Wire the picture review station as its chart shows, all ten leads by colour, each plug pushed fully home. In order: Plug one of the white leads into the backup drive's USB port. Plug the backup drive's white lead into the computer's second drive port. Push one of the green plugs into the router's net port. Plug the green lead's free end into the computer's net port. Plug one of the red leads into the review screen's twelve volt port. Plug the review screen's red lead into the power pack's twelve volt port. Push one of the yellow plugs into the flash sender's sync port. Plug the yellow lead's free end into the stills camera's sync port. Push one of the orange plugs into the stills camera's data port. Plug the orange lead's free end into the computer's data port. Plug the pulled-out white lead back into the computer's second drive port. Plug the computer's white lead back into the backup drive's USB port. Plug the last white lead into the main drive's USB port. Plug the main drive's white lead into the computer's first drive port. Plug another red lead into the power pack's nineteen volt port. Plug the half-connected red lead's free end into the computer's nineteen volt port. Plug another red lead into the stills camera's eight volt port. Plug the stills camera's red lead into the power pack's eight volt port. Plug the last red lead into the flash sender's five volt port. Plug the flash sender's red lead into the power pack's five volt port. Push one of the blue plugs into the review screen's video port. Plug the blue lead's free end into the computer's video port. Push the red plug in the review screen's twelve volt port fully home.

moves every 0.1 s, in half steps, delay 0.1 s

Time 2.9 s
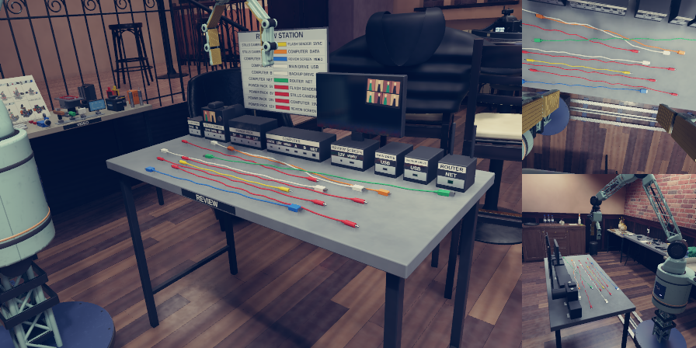C521 R482529521500600500574500432176e380386528

hold
R497504508
R492508517
R481518538
R471528561
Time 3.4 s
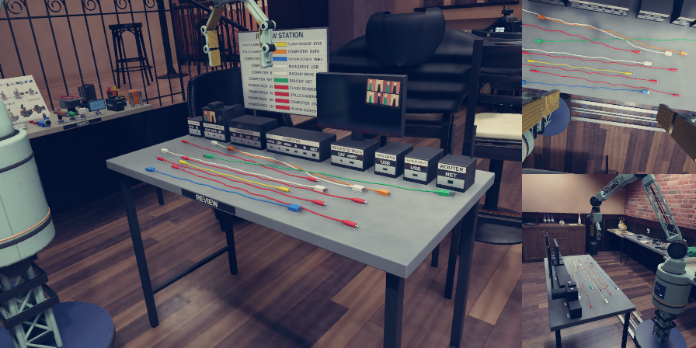C521 R480531525500600500574500432176e379385530

R460540584
R452546597
R449548603
R449548605
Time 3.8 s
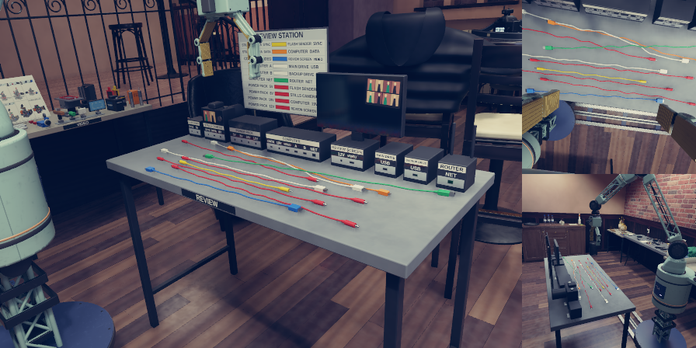C521 R470541546500600499574499432176e377384540

R452548599
R455544589
R463536576
R471528561
